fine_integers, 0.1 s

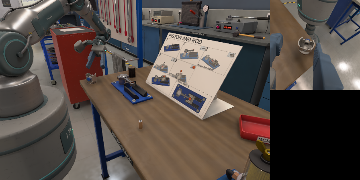R 223 473 88, -42 -66 -62, -85 52 2, 80. Camera 336 -566 417, 13 89 -44, 99 -16 -3
22335,47287,8754,11328,-19926,5212,7965

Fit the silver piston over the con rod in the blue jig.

21946,47603,7669,10779,-19857,5513,7965
